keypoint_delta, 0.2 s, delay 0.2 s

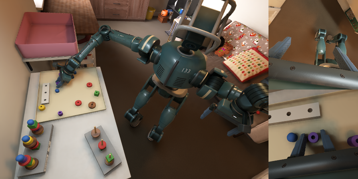R -408 758 617, -58 77 -27, -42 0 91, 37. L 438 458 245, 0 100 0, -81 0 58, 110. Base. Camera 778, 13 76 64, 98 -17 0

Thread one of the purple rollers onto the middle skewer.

R500501500485500534516500467 L500500500 B500500500
